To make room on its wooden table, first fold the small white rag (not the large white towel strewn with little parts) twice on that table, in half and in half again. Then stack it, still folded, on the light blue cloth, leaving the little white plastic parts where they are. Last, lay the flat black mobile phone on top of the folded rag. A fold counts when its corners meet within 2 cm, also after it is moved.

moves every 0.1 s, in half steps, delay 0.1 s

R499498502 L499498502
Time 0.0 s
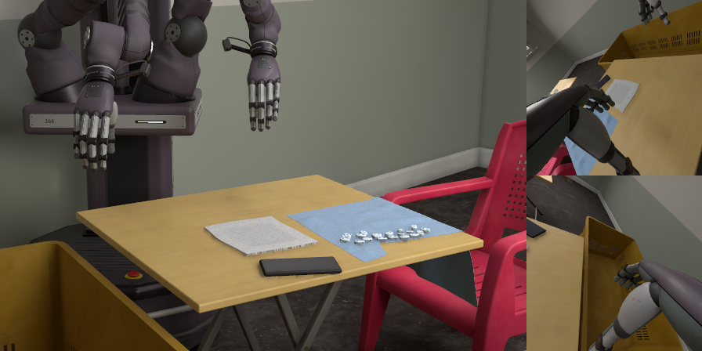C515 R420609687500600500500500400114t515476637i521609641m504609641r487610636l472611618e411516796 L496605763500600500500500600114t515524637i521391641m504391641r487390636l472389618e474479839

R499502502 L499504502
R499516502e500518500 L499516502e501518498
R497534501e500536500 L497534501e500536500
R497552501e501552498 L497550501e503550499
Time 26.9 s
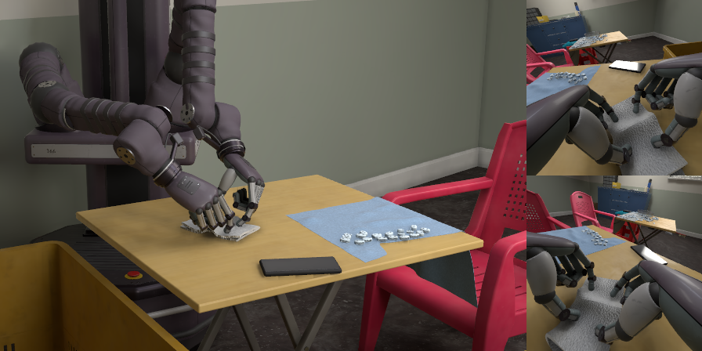C515 R475649696527588539584499446035t517501640i516568641m507535580r491532570l478532562e377594756 L483650708476590463417500555020t518487639i516439637m507465577r491467567l477468560e461520780

Ri499494500 L501506503t498480496i501515496m500500496r500499496l500499497
Ri499495500 Lt498484496i501511497m500500496l500499497
Ri499495500 L501506503t498480495i501516495m500500496r500499497l500499497
Ri499495500 L501508503t499478494i502518494m500500496r500499497l500499497
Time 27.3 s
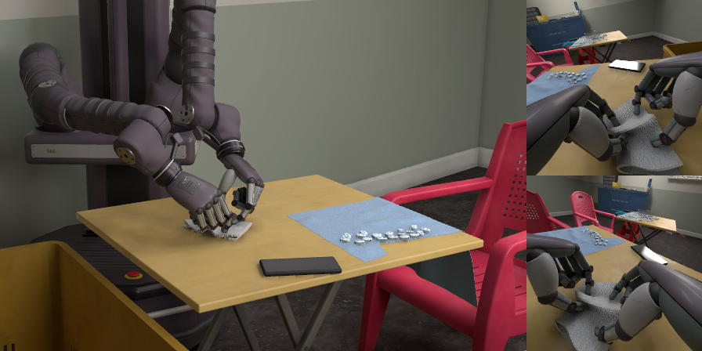C515 R475649696526588540584499446032t517501640i515562641m507535580r491532570l478532562e377594756 L483650708476590463417500555003t519475638i517449635m507465572r491466563l477467557e461520779

Ri500495500 Lt499478494i503518494m500500496r500499497l500499497
R496512503i500494500 Lt499476493i503519493m500499497r500499497l500499497
Ri500494500 Lt498475493r500499498l500499498
Rt498508500i500495498 L497508501m500498499r500498498l500499499
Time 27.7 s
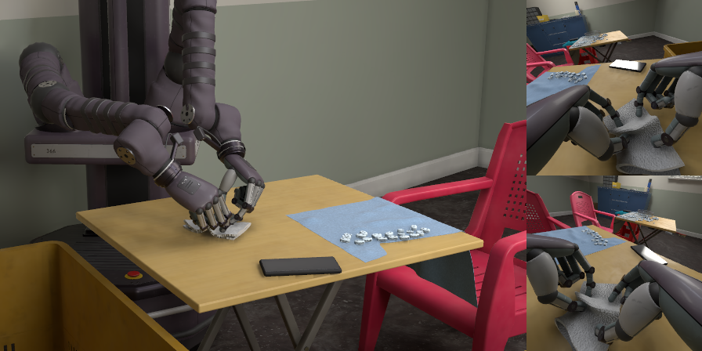C515 R475649696527588539584499446030t517501640i515557641m507535580r491532570l478532562e377594756 L483650708476590463416500555002t522476639i521453637m507464567r491465559l477466553e461520779

Rt499520499i502485494m500500497r500501497l500501498 Lt497473492i498518491m500498499l500499499
R498510504t500531496i504476488m500500496r500500496l500500497
R498508504t500531495i504475488m500500496r500500496l500500497 Li500520490
Rt499525494i501480490m500500496r500501496l500501497 Lt500472491
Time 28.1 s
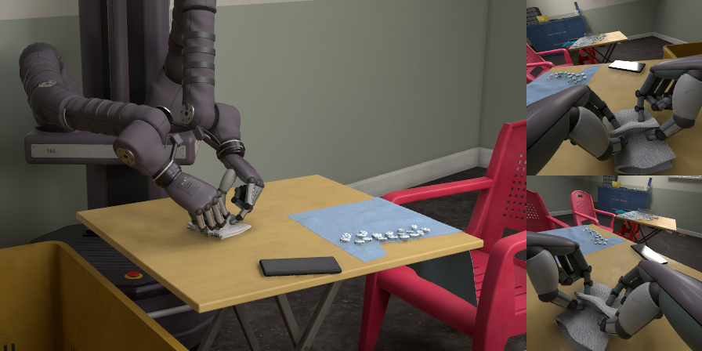C515 R475650696526588540584500446008t519517639i520544636m507535577r491532567l478532560e377594756 L483650707475590463417500555003t518475639i515452637m507462566r491463557l477465552e461520779

R499506502500500500500t498524494m500500496r500501496l500501497
Rt500525494i504479490m500500496r500501497l500501497 Li501521490
R499508502t500526493i504478489m500500496r500501497l500501497
Rt500527493i504477489m500500496r500501497l500501497
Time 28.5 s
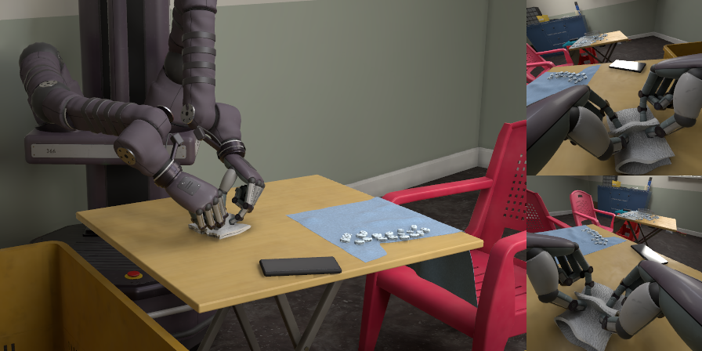C515 R475650696526588540584500445005t517518639i516541637m507535572r491534562l478533556e377594756 L483650708476590463416500555003t520476639i518453637m507462566r491463557l477465552e461520779

Rt501529493i505477488m500500496r500501497l500501497 Lt498471491
R497498501t500525494i504480490m500501497r500501497 L495500504t498475493i501517492
R498480499497500501500t500523495i503482492r500501498l499501498 L494480506503502499500t497478494i500514494
R499460497492502494500t500522495i503484493m500502498r500502499l499501499 L496460507498502492500t497481495i501513495
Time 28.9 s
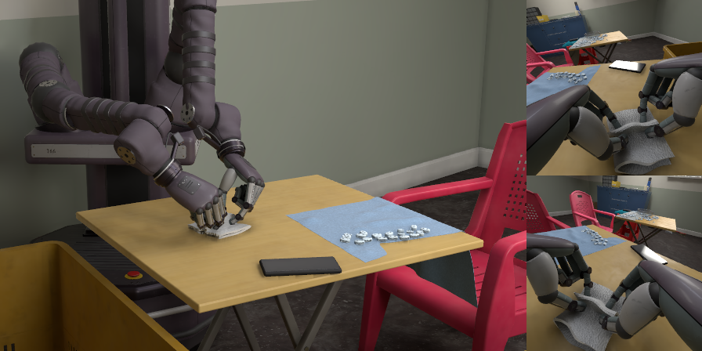C515 R475649696526588540584500445006t517517640i516539638m507536567r491535558l478534553e377594756 L483649708475590463417500555002t518475639i515453638m507462566r491463557l477465552e461520780

R500444496484502480500t500520496i503486494 L500442504487500477500t498482496i502513495
R503436495478500470500i502488494 L504436500479500466500t498484496i502512495
R510436494474500463500t499519496e430520487 L513436493475500462500i502512495
R520440488475500462500i502489494e454530498 L523444487475500462500t498485496
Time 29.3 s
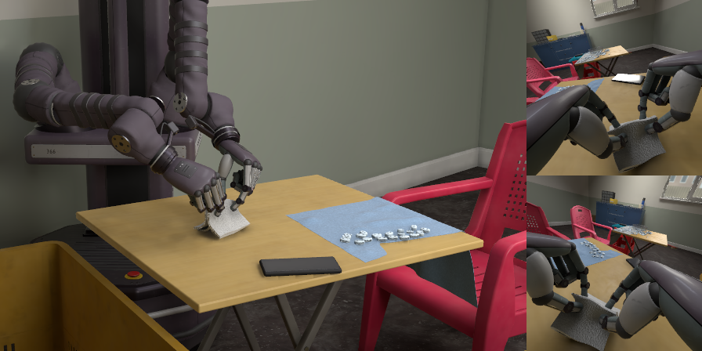C515 R477639694537588531582484446006t517517640i516540640m507538565r491537558l477535552e367592753 L484640707488589456418516555002t518473640i515451640m507462566r491463557l477465552e456515784

R528448481474500459500t499518497 L531450480473500461500t498486497i502513495
R533458477474500459500t499517497i502488494 L535462478473500461500
R536470476473500461500i502488494 L538474475473500461500
R532488479475500462500 L534490479473498461500
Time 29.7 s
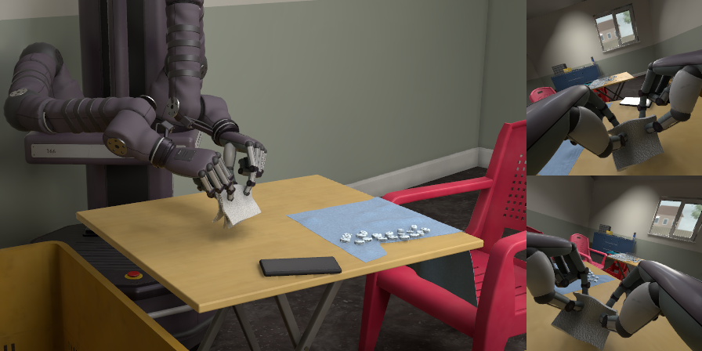C515 R484630690558580517575456451006t518519640i516542641m507538565r491537558l477535552e362598753 L491631703509581443425544550001t519472640i514449641m507462566r491463557l477465552e452516783

R524504485475500462500e517562518 L526506485473498461500
R505516496479500466500e496558516 L506518497477500467500
R481524510485502476500e466548509 L483526511485500478500
R459526526491500486500e435534504 L461530527490500488500
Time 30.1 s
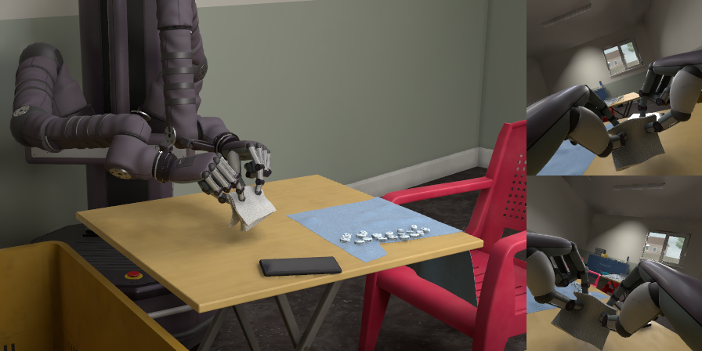C515 R488631687574567507563434459005t518520640i515543641m507538565r491537558l477535552e364608756 L495631700526568431438566542001t519471639i514448641m507462566r491463557l477465552e447526772

R443528538e415524502 L445530539
R433530544e404520505 L435532545
R429532548 L433532546
R429532548500500500500t498514497 L433532546
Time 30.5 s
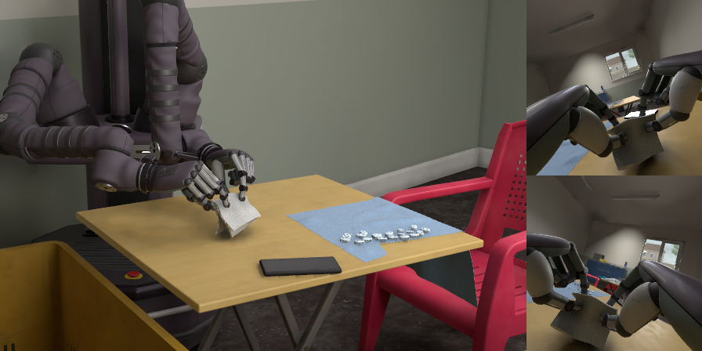C515 R478636693577564504560430460005t518520640i515543641m507538565r491537558l477535552e350613756 L485637706528565430440569540001t519471639i514448641m507462566r491463557l477465552e440533768

R432530547 L435530545
R436528543501498503500 L438528544
R440528540504498505500 L442526541503500504500
R446524537507498508500 L446524537505500507500
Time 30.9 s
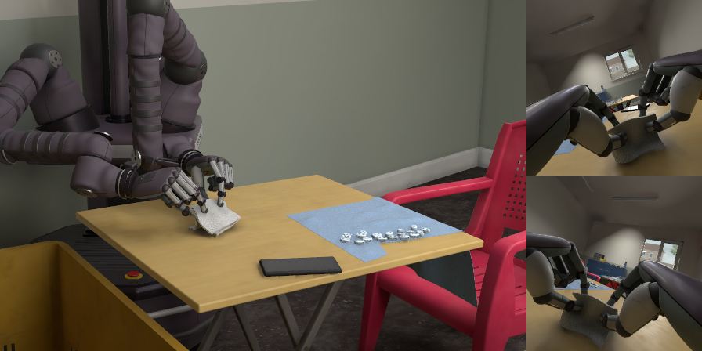C515 R466642701577564504560431460005t518520640i515543641m507538565r491537558l477535552e334615759 L474643714528565430440569540001t519471639i514448641m507462566r491463557l477465552e433537766

R450520534506498510500 L451520533507500508500
R454516530506498510500 L456518531507500508500
R458514527506500510500 L461514527506500510500
R467508523507500508500 L468508521505500507500
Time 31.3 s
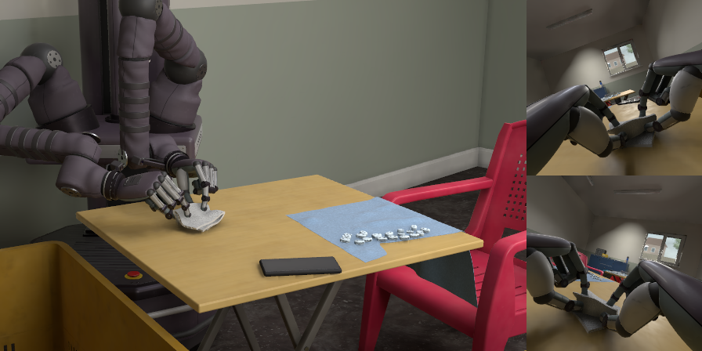C515 R457646707574567507563435458005t517520640i515543641m507538565r491537558l477535552e323611760 L464647720525569432436564542001t518471640i514448641m507462566r491463557l477465552e429538766

R475504516503500506500 L477504517504500505500
R485502510 L487504511
hold
hold
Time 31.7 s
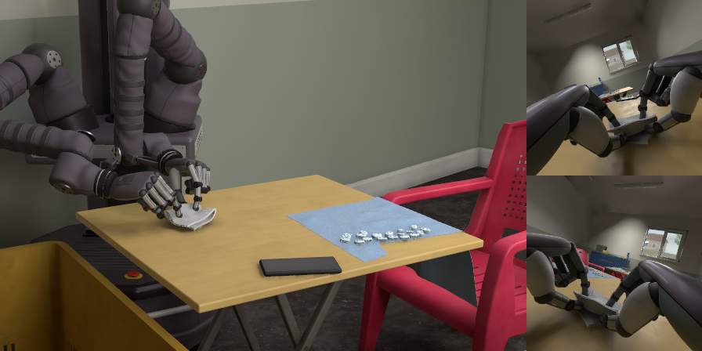C515 R453647710572569508565438456005t517520640i516543641m507538565r491537558l477535552e318605760 L460647723523571433435562543001t518471640i514448641m507462566r491463557l477465552e427537767

hold
R506488497498498499500 L505492498500500500500
R513476493497496496500 L512480495498502499500
R521460486496496495500 L522464489496502495500
R528450481495498493500 L530452482494500494500
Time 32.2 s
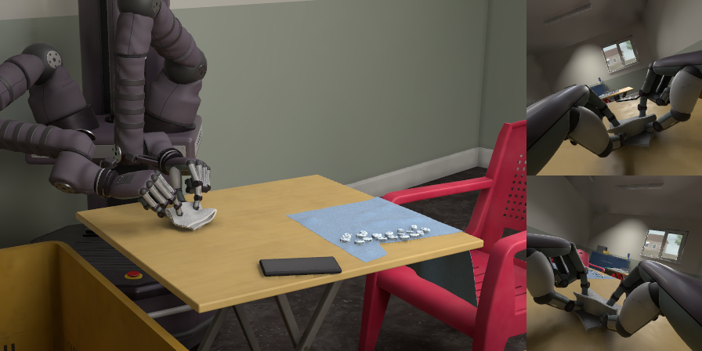C515 R454645709572569509565437457005t517520640i515543641m507538565r491537558l477535552e319606760 L461646723523571433435562544001t518471640i514448641m507462566r491463557l477465552e428536768

R540442476495500493500 L541442474493500492500
R548438469494500490500 L551438468493500492500
R561438462493500492500 L561438462494500490500
R566444458493500492500 L568442457494500490500
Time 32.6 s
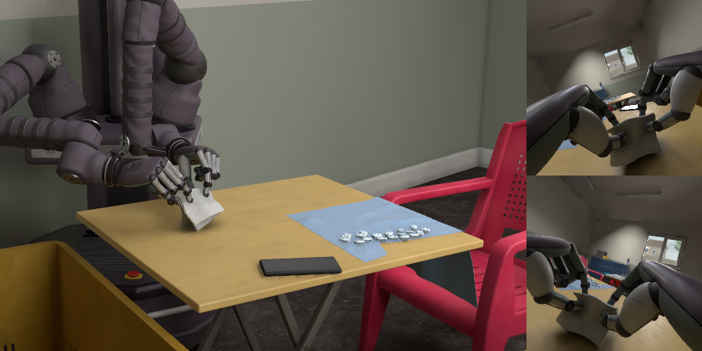C515 R461635705575566507562433460005t517520640i515543641m507538565r491537558l477535552e325606758 L468637718525567431438566542001t518471639i514448641m507462566r491463557l477465552e432530771

R570452454493500492500 L572452455492500489500
R569462455494500490500 L572464455493500492500
R563474459494502490500 L565476460493498492500e518506492
R552486467 L554484467
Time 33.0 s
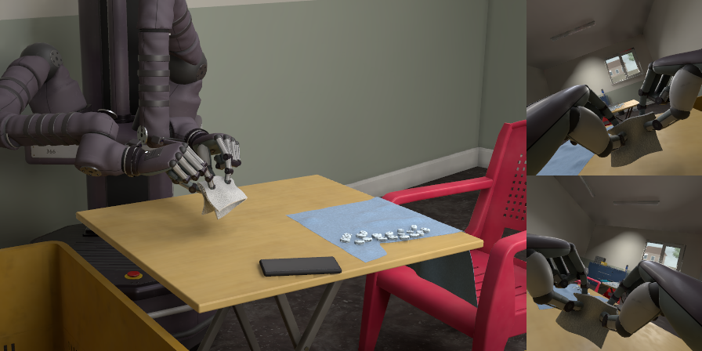C515 R473626696578562505559428463005t518521640i515543641m507538565r491537558l477535552e340608756 L481628709529563428442571539001t518471639i514448641m507462566r491463557l477465552e439525774

R531494480497502496500 L531492480496500495500
L515494492
hold
hold
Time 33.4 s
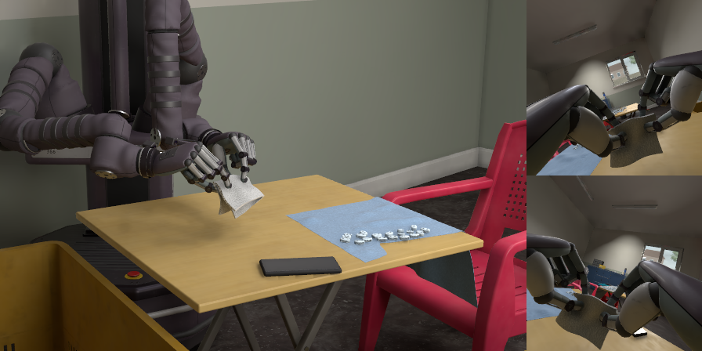C515 R481625692580560504557426463005t518521640i515543641m507538565r491537558l477535552e350611756 L488626705531561427444574537001t518471639i514448641m507462566r491463557l477465552e441526772

hold
hold
hold
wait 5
R505504498497500494500t498512498i502487494 L505508496497498494500t498490497i503514494
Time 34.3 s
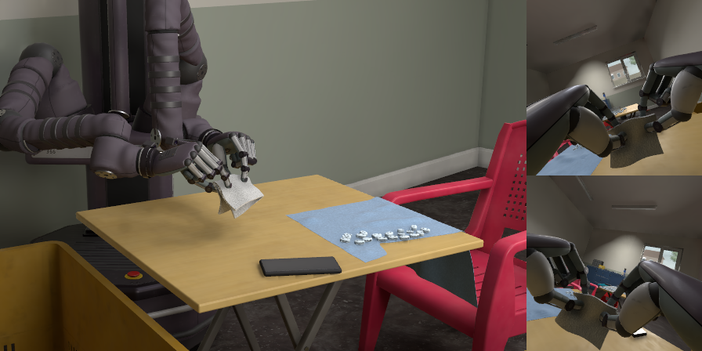C515 R481625692580560503556426463005t518521640i515543641m507538565r491537558l477535552e349611756 L488626705531560427444574537001t518471639i514448641m507462566r491463557l477465552e441527772

R510516494492500489500t498511498i502489495 L509518491493498487500t497491498i502513495
R514528491491500486500t498510498e542556523 L514528491491500486500t497492498i502512495
R514530491491500486500t498509498i502489495e543544521 L514530491491500486500
R513524493492500489500i502490495e537528515 L512526495492500489500t497493498i502511495
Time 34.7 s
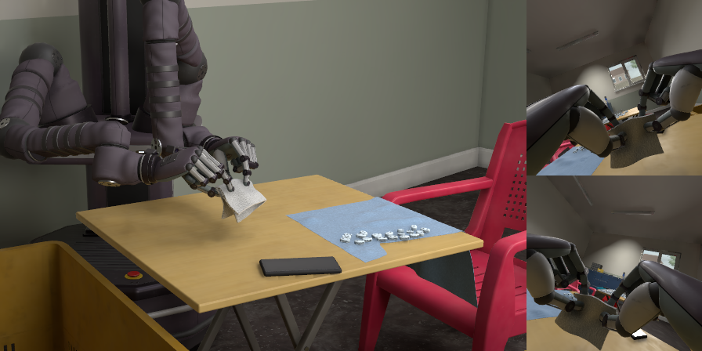C515 R482627690583555501552422466005t518521640i515544642m507538565r491537558l477535552e354617758 L490628703535556425448578535001t518471639i514448642m507462566r491463557l477465552e440532768

R507520495495500493500r500499500e527518510 L509520496495500493500i502511496l500500501
Rt498508499m499499501e515510506 L505510498r500501501
R502502501499500497500 L502502501499500497500m500500501
R499498502i502490496r500500501l500500501 L499498502t497493499
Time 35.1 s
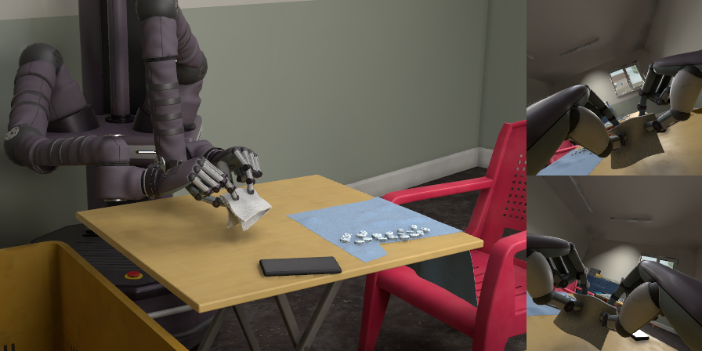C515 R484631689586551500548418468005t518521639i515544642m507538566r491536558l477535552e359621760 L492632702537552423452582532001t518471639i514448642m507462566r491463557l477465552e439540763

hold
Rm500500501
Lm500500501r500500501
hold
Ll500501501
hold
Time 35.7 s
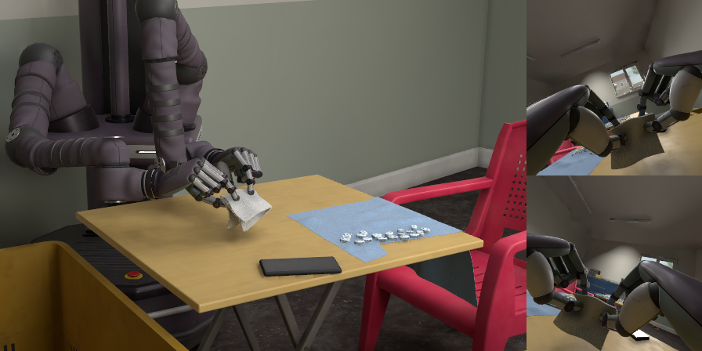C515 R484631689586550500548418469005t518521640i516544642m507537567r491536559l477535553e359622760 L492632702538552423452582532001t518471640i514448642m507463567r491464559l477465553e439540763

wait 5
R496510503e496496498 L499510502
R494522506e493498501 L495522504497500501500
R486528509501502503500e481498497 L489528508499500502500
R482524513e474498497 L483522511501500503500
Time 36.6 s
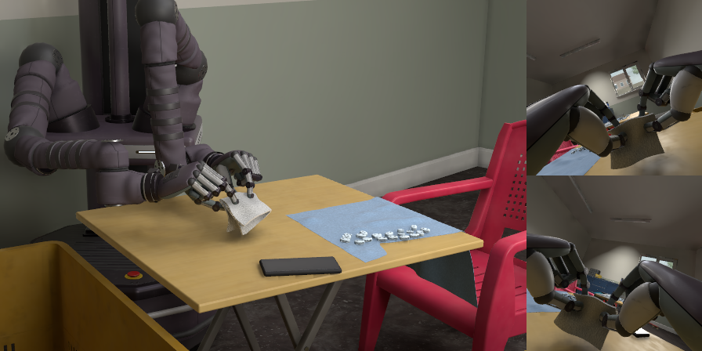C515 R484634690586551499548418468005t518521640i516544642m507537567r491536559l477535553e358621760 L491635703537552423452582531001t518471640i514448642m507463567r491464559l477466553e438542762

R475514516502500505500e463492494 L476514515503500504500
R474510520e456486493 L472510519502500505500
R468506521503498506500e450482491 L468506521502500505500
R467506523e451482494 L467504523504500505500
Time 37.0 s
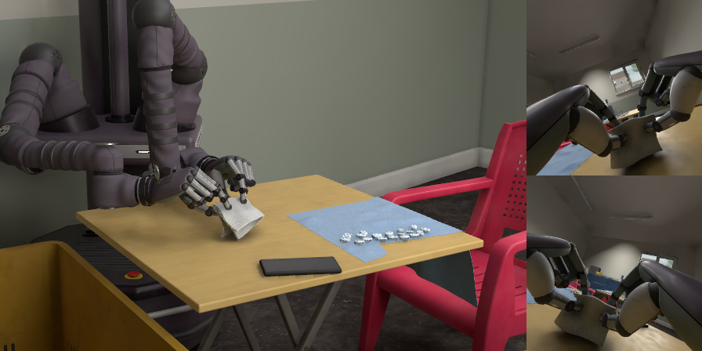C515 R480637692585553499550420467005t518521640i516544642m507537567r491536559l477535553e352620759 L487638705536553423450580532001t518471640i514448642m507463567r491464559l477466553e437544761

R464504524504500505500e449486498 L464504524504500505500
R464504524503500504500 L467504523
R474502518503500504500 L477502517501500503500
hold
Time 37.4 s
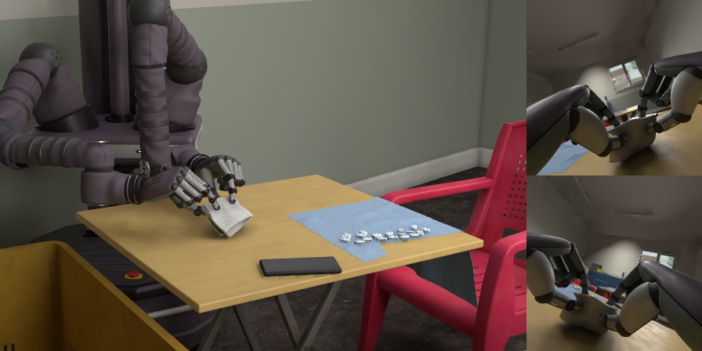C515 R473638696583555501552422466005t518520640i516544642m507537567r491536559l477535553e342618759 L481639709535556425448578534001t518472640i514448642m507463567r491464559l477466553e435543762

L496500503
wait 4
L502498501
hold
hold
hold
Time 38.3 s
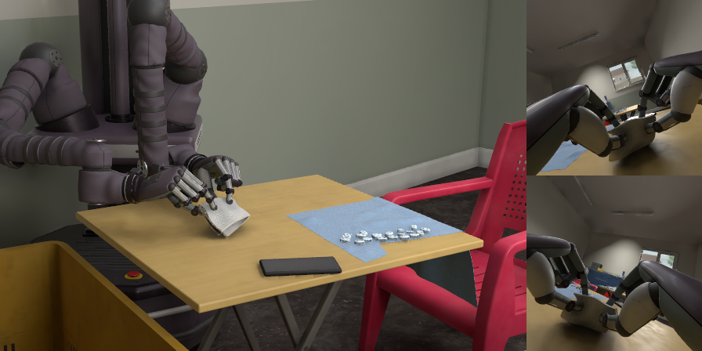C515 R472639697583556501553422465005t518520640i516544642m507537567r491536559l477535553e340617759 L480640710534556425447578534001t518472640i514448642m507463567r491464559l477466553e434543762

R488502510 L488502510502500501500
R477506517501498503500 L476504519504500502500
R465506522503498506500 L464506524504500505500
R463504526505498507500 L463506526505500507500
R461504527506500510500 L461506527507502508500
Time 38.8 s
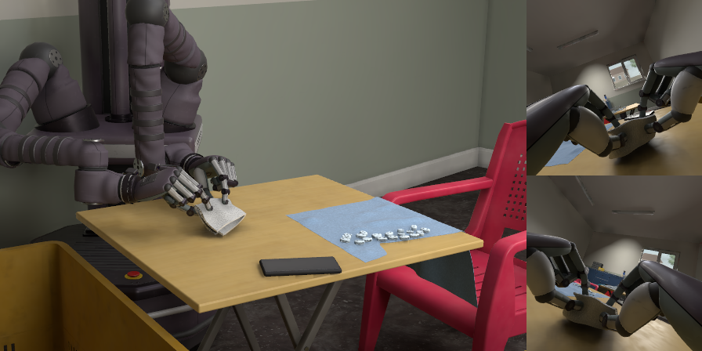C515 R469640699582557502554423465005t518520640i516544642m507537567r491536559l477535553e336616759 L477641712533558426446576535001t518472640i514448642m507463567r491464559l477466553e433542763

R460506528506500510500 L461506527507500508500
R461508527508500511500 L461508527508500511500
R461512527510500512500 L461510527507500513500
R462514525509498514500 L461512527509500514500
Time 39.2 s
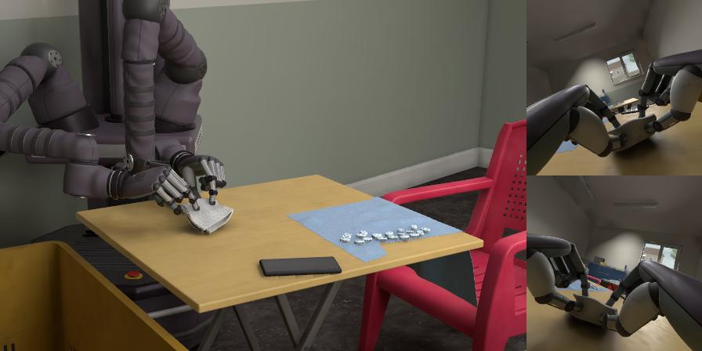C515 R462641704579562504558428462005t518520640i516543642m507537567r491536559l477535553e327609759 L469643717530563428442572538001t517472640i514449642m507463567r491464559l477466553e431539765

R464514524508498515500 L464512524509500514500
R470512522509498514500 L468512521510500512500
R474510518508500511500 L474510518508500511500
R481508515 L481508515
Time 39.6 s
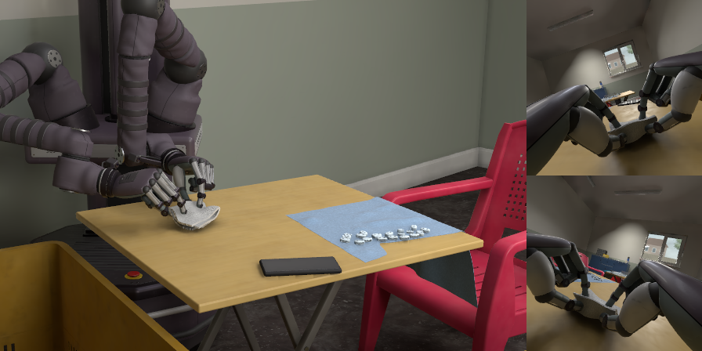C515 R455644709573568508564436458006t517519640i516543642m507537567r491536559l477535553e321600758 L462645722524569432436564542001t517472640i515449641m507463567r491464559l477466553e430537766

R486506509 L488506510
R493504505
R496500503
hold
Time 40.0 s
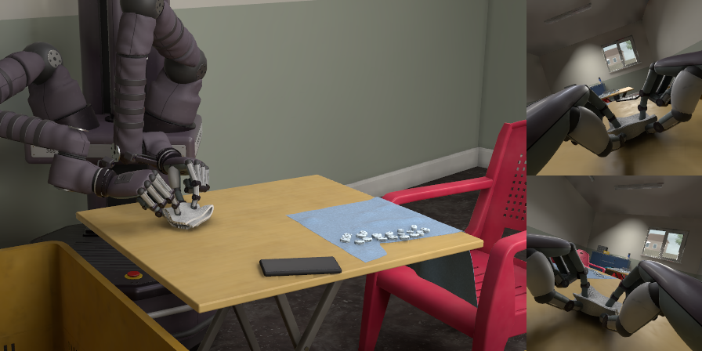C515 R452646710572569509565438457006t517519640i516543642m507537567r491536559l477535553e319598758 L460647724522571433434562543001t517472640i515449641m507463567r491464559l477466553e429537767

hold
hold
R505490498499500502500 L503488499
R512476495 L507476495
R519460490500500504500 L516460491501502503500
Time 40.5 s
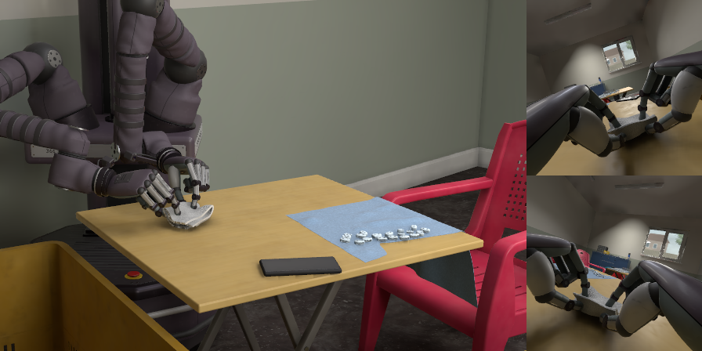C515 R452646710572569509566438457006t517519640i516543642m507537567r491536559l477535553e319597758 L460646724522571433434562543001t517472640i515449641m507463567r491464559l477466553e430536767

R524448485502500505500 L524448485503502504500
R534440479503500506500 L534442479503500506500
R541442474505500507500 L541442474504500509500
R551454468507500513500 L548454469507500513500
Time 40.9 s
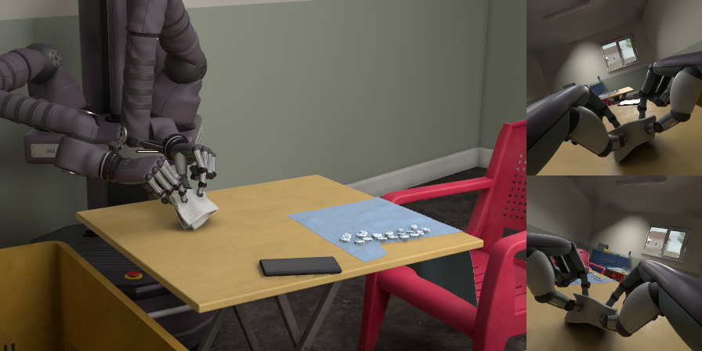C515 R457636707569572510568441456006t517519640i516543642m507537567r491536559l477535553e324587755 L464637720520573434433559545001t517472640i515450641m507463567r491464559l477466553e436526773

R555470466509500516500 L555468466510500515500
R555492466511500517500 L555492466511500517500
R548512469511500517500 L550512470511500517500
R541530474511502517500 L541528474511500517500
